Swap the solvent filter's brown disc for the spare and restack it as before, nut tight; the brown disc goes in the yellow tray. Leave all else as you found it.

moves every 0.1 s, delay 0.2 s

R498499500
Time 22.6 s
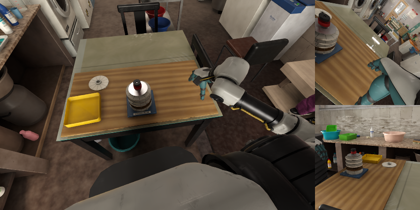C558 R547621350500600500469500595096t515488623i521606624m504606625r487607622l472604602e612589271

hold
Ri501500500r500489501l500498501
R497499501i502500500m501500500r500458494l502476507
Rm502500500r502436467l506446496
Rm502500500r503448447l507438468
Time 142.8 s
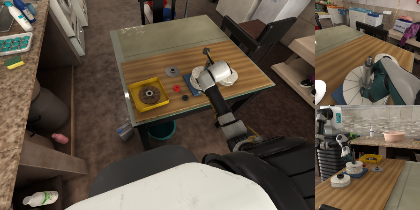C559 R570640390470587540579500561020t515521624i515568625m507545563r490542556l478542551e578618277

R504489493t500490500i500512500m500499503r500499502l500499501
R511483486t500479500i500524500m500499506r501497503l501497503
R523482480t500483500r500499506l501498505
R533486480m500500506r500499504l500499504
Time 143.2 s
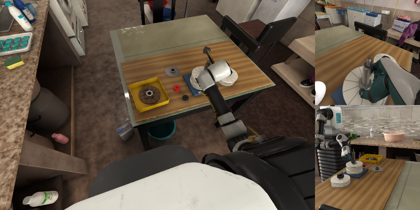C559 R571639389470587540580500559027t515516624i515573625m507544563r490542557l478541551e580617277

R541495495m499500506r500500503l500500503
R545502515500499500500r500500502l500501503
R548506528r500500502
R549507531m500500501r500500502l500500502
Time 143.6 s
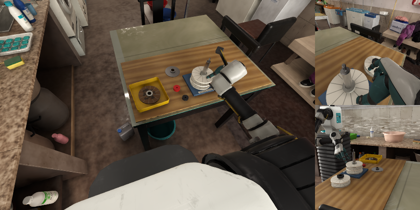C559 R583634384470587540580500560054t515500624i515594625m507543571r490540562l478539556e599605272

R549508531500499500500r500500502
R546509529r500500502
R535514522l501500501
R520519512
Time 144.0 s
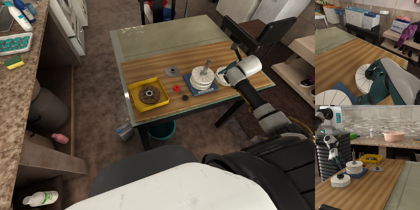C559 R603638395469587539579501561054t515499624i515594625m506543574r490540564l478539558e601599279

R507515504
hold
hold
hold
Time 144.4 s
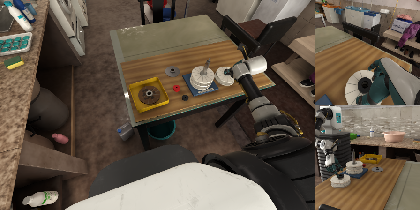C559 R613644401469586539579501561054t515499624i515594625m506543574r490540566l479539559e595601286

R498507498t500512500i501488500
R497515497
R497516498t500512500i500489500
R498509499t500511500i500488500
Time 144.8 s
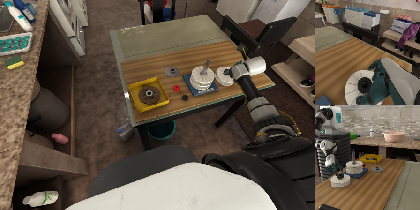C559 R613645402469587540579500561051t515501624i515592625m506543574r490540566l479539559e595602286

R499503499t500510500i500488500
Rt500509500i500490500
Rt500507500
Rt500502499i500495499
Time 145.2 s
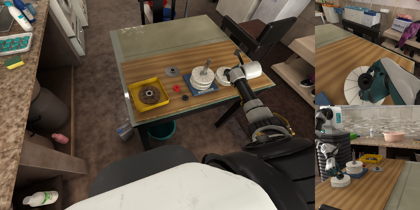C559 R613651401469587540579500561028t515517625i515575626m506543574r490540566l479539559e592604286

Rt500507499i501489498m500500497r500500498l500500498
Rt501511497i502485496r500500497
Rt501513498m500500497l501500497
R499496499t501516497i501485497m500500497r500500497
R498483499m500500497r500500497l501500498
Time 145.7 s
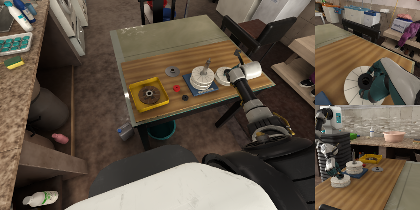C559 R613651401469587540579500561025t515517624i515572625m506543571r490540564l479540558e592604287

R496468498m500500497l500500498
R490454496m500500497r500500497l500500498
R482449494
R473448492m500500497r500501497l500501498
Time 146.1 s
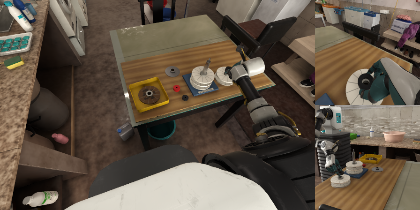C559 R612643401469587540579500561025t515518624i514572625m506543568r490540561l479540555e595602285

R467452491
R462457489
R458460489i503485497m500501498r500501498l500501498
R454465487
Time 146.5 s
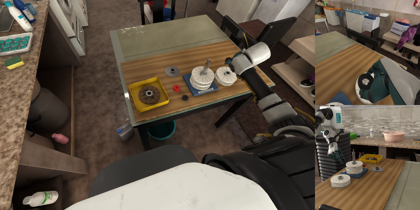C559 R601624398470587540580500561025t515518624i514572625m506543565r490541558l479541553e603595283

R451469487
R449475487m500501499r499502499
R451482488
R462496490
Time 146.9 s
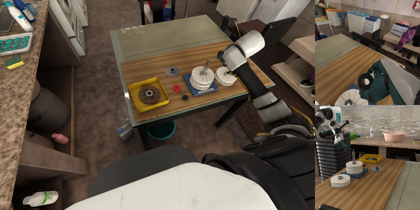C559 R586612394470587540580500561025t515518624i516572625m506544563r491541556l478541551e601596284

R476507494
R489509497
hold
hold
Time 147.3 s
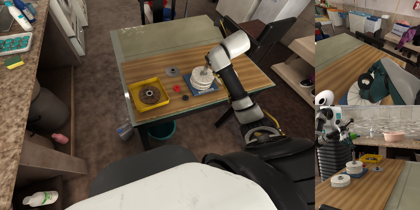C559 R571610390469587540579500561026t515518624i516572625m506545562r490543556l478541551e588607287

hold
hold
R499508500
R500518500
R500523500
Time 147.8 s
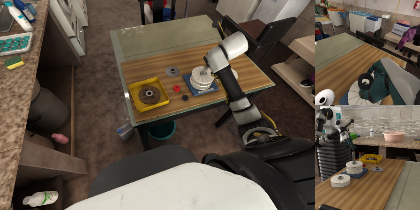C559 R570611390469587540579500561026t515518624i516572625m506545562r490543556l478541551e586609287

R499520500
R499524500
R499531499
R500536499
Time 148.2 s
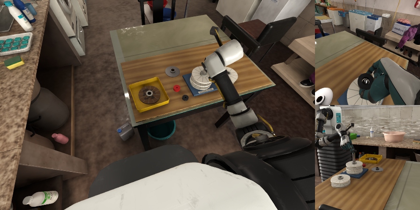C559 R570618390469587539579500561026t515518624i516572625m506545562r490543556l478541551e584611284

R499536499
R499529499
R499520499
R499510499
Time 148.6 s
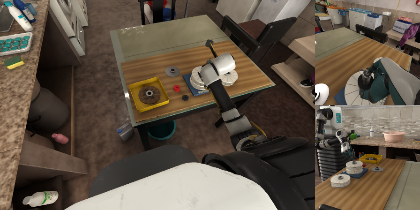C559 R570633390469587539579501561026t515518624i516572625m506545562r490543556l478541551e581616279

hold
hold
R499498499500499499500t502512499i501489498
R499498499500498499500t500504500i500496500
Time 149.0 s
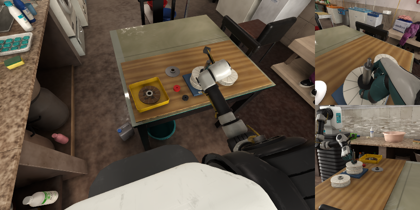C559 R570639390469587540579500561026t515518624i516572625m506545562r490543556l478541551e579618278

R500497499t500499500i500501500
R501494499t499497500i500503500
R504488494t500495500i501505500
R510482487t500483499i500519499m500499505r500498504l500500503
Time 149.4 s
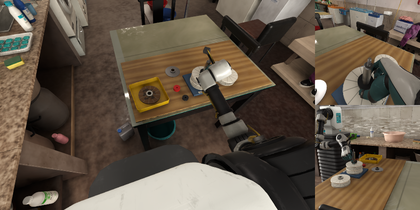C559 R570639390469587539578500562027t515517625i515573626m506545562r490543556l478541551e579617278

R522483479t500484500m500498507r500499504l500499503
R533488478t500489500m500499508r500498507l501498506
R541497495t500497500m500500506l500499504
R545504515t500501500m500500505r500500504l500500503
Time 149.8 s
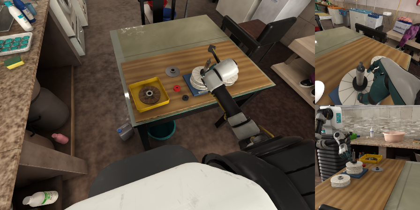C559 R574635387469587539578500562043t515507624i516585626m506544565r490542558l478541552e590612274

R547509527500501500500i500500501r500500502l500500502
R548511530r500500502
R548511530r500500502
R546513529501501500500r500500502l501500501
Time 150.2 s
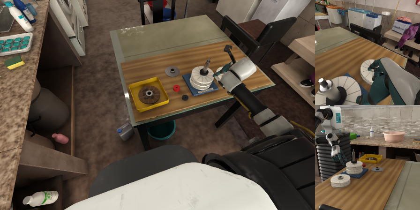C559 R593635389469587539578500562053t515501624i515593625m506543573r490541564l478540557e603599274

R534517521
R520521512
R507515504l500499501
hold
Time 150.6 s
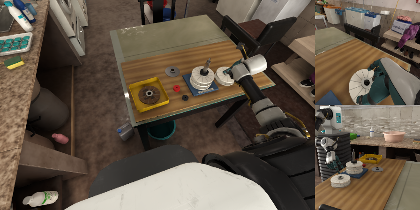C559 R611641400469586540579500561052t515501624i515592626m506543574r490541566l479540559e598600284

R498499499
hold
hold
R500507499t500512500i499490500
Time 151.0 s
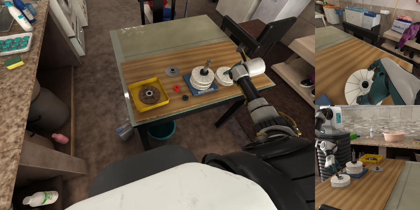C559 R613645401469586540579500561052t515501624i515592626m506543574r490540566l479539560e595602285

R501516499
R500516499t500511500i500490500
R500509500t500510500i500490500
R499503499t500510500i500489500
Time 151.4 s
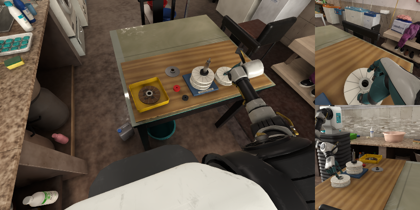C559 R613649401470587540579500561040t515509625i515585626m506543574r490540566l479539560e593603286

Rt500509500i500487500
R499499498499501500500t500509500i501492500
Rt500500499i501495499
Rt500505499i501491498m500500499r500500498l500501499
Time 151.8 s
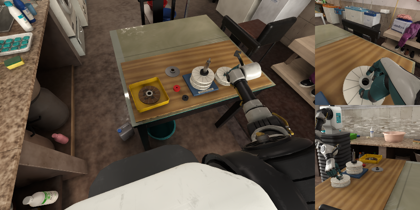C559 R613652401470586540579500561024t515519625i515573626m506543574r490540566l479539560e592604287

Rt500510497i501486496m500500497r500500497l501500497
Rt500508499i500491498
R499497499t500506499i500494499m500500497r500500497l501501497
R498485499i501495499m500500497r500500497l501500497
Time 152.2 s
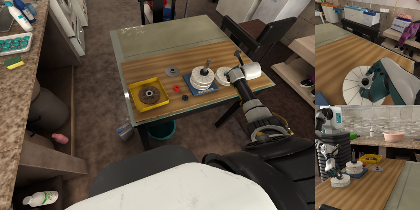C559 R614652401470587540580500561020t516521624i515568625m506543573r490541565l478539559e592604287

R497470499i501495499m500500497
R494454498i501494499m500500497r500500497l500500498
R490448496i500495499m500500497l500501498
R485445495t500507499i500493499r500501498
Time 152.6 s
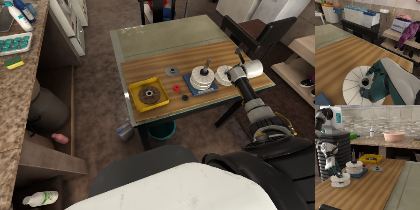C559 R613647401470587539580500560021t515521624i515569625m506544569r490540561l479539555e594602286

R481446495t501509499i501491498m500501497r500501498l500501498
R476448494500499500500t501510498i502490497r500501498
R472453492t501511498i502489497m500501498r500501498
R466458490t501513497i502488497l500501499
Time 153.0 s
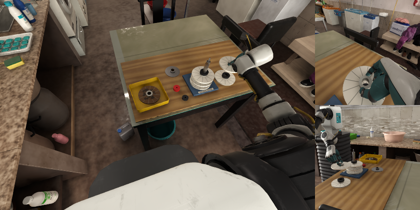C559 R608626400470587540580500560020t515521624i515569626m506544565r490541559l479540553e603594284

R460463489t501514497i501487497r500501499
R454470488m500500499r499501499l500501499
R450476488
R449485487
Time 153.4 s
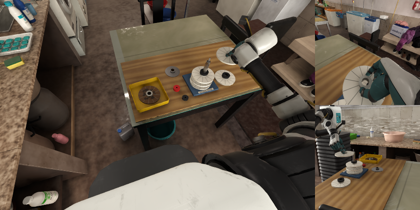C559 R597612397470587540579500561020t515521624i516568625m506545564r490542557l478541552e607588284

R451493488
R463505490
R477513494
R490511497
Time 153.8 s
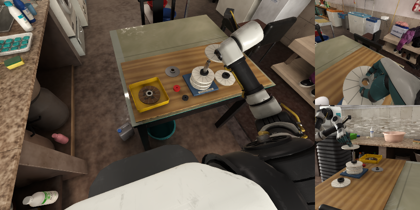C559 R576604391470587540579500561020t516522624i515568625m506545563r490542556l478542551e594601289

hold
hold
hold
hold
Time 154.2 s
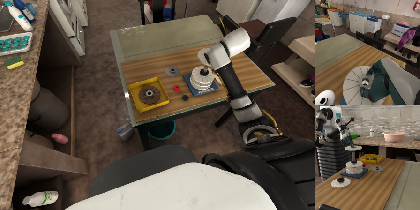C559 R570608390470587540579500561020t516522624i515568625m506545563r490542556l478542551e586608288

R499508500
R500517500
R500522499
R500519499
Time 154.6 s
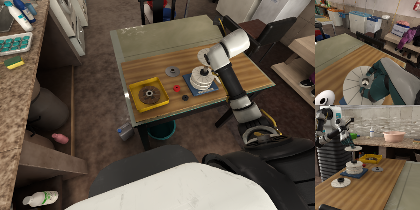C559 R570610390470587539579500561020t516522624i515568625m506545563r490542556l478542551e586608288

R499522499
R499527499
R499532499
R499531499
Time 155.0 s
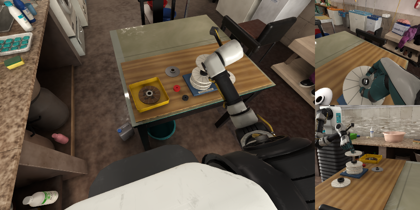C559 R571620390470587539579500561020t516522624i515568625m506545563r490542556l478542551e585611284

R499524499
R499516499
R499508499
hold
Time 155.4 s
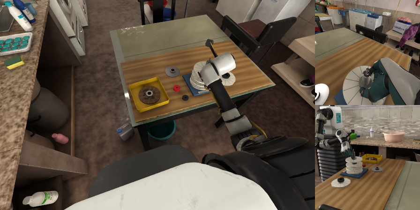C559 R571631390470587539579500561020t516522624i515568625m506545563r490542556l478542551e581615280

hold
hold
R500499499500499500500t500506499i501493499
R500499500500498500500t499500500i500500501
R499497500t500498500i500502500
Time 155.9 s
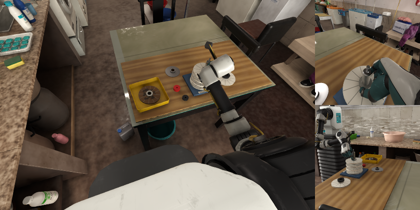C559 R570633390470587540579500561020t516522624i515568625m506545563r490542556l478542551e581616279

R500495499t500496500i500504500
R503489494t500490500i500512499m500499503r500499502l500499501
R509483488t500478500i500524499m500499506r500499504l500500503
R518483481t500483500m500500507l500499503
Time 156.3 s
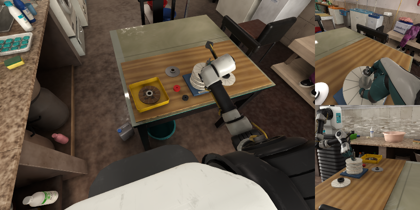C559 R571632390469587539578500562025t515518624i515572626m506545563r490542556l478542551e582615279

R526486477i501512500m500500506r500499507l501498506
R533493488m500500505r500499505
R538500506500500500500m500500504r500499505l500500503
R543508521500501500500m500500503l500500502
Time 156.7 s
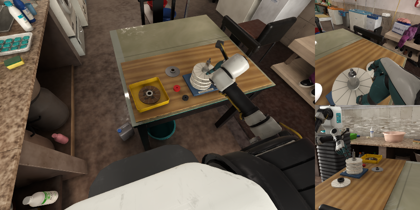C559 R579627383469587539578499562054t515500624i515594625m506544571r490541563l478540556e599604274

R545512528
R544517528500501500500
R543523527
R538530523
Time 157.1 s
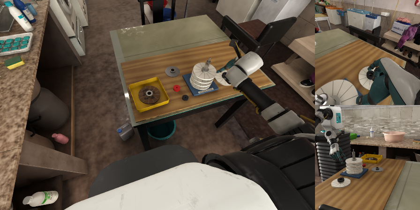C559 R597631391469587539579500562054t515500624i515593625m506544574r490540566l478539559e607594275

R533536520
R521537513
R509534506
R501523501
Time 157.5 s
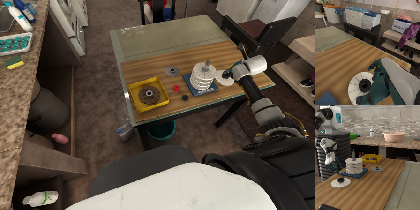C559 R612643400469587539579501561054t515500624i515593625m506544574r490540566l478539559e598600283

hold
hold
hold
R498499499500501500500
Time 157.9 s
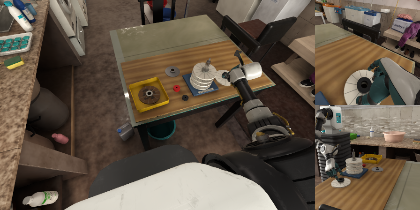C559 R614651401469587539579500561054t515500624i515593625m506544574r490540566l478539559e592604287

hold
hold
R499507499t500509500i500491500
R498515499t500513500i500488500
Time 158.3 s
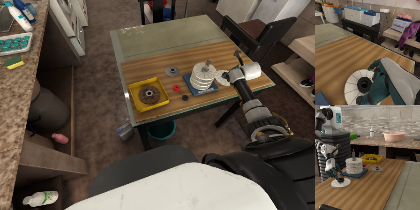C559 R613652401470587540579500561054t515500624i515593625m506544574r490540566l478539559e592604287

R498516499t500513500i500488500
R498508500t500512500i500488500
R499502499t500511500i500488500
Rt500509500i500493500
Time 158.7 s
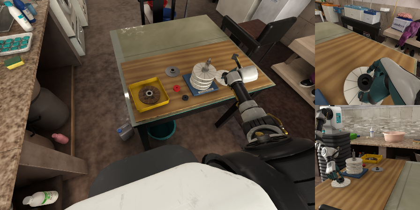C559 R613657401470587540579500561035t515512624i515581625m506544574r490540566l478539559e589606288

Rt500507500i500498500
Rt500501499i500495499m500500499
Rt500506499i501489498m500500497r500500497l501500498
Rt501510498i502484497
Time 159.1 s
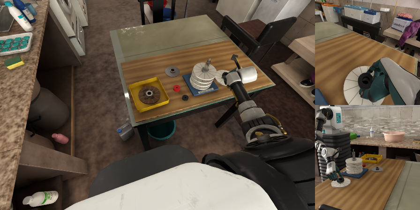C559 R613658401470587540579500561025t515519625i515575626m506544574r490540566l478539559e588606288

Rt501512498i501487497m500500497l501501497
R499496499t501515497i501485497m500500497r500500497
R498485499t501516497i501486497m500500497l501500498
R497471498m500500497r500500497l500500498
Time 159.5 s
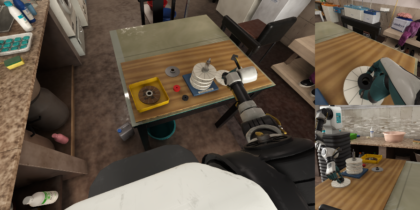C559 R613658401470587540579500561025t515518624i516572625m506544571r490540563l479540557e588606288

R493457497t501515498m500500497r500500497l500500498
R487450496
R481448494m500500497r500501497l500501498
R477449493
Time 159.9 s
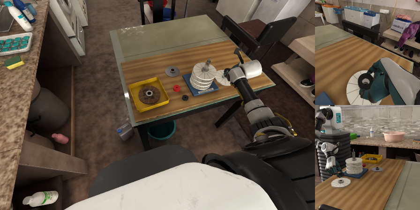C559 R611646401470587540580500561025t515518624i515572625m507544567r490540560l479540554e593603286

R473452492
R469455492t501515497m500501498r500501498l500501498
R465459490
R461462489
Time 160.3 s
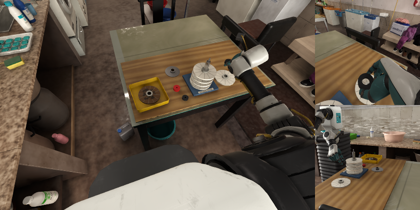C559 R602627398470587540580500560025t515518624i515572625m507544564r490541558l478541552e601597283

R457466489r500502499
R455471488
R453477488
R455484488
